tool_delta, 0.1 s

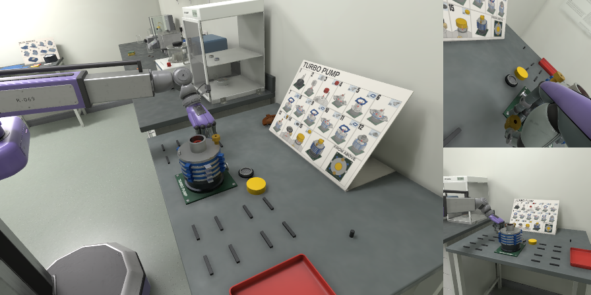R -89 440 740, 0 100 1, 54 0 -84, 17, tips 15 31 122, 24 63 123, 6 63 122, -8 28 66, -17 31 57. Base. Camera 516, -6 54 84, 99 11 0

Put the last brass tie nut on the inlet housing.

R480499460500500499484t503526489i497484496m500489496r500501498l501500501 B500500500
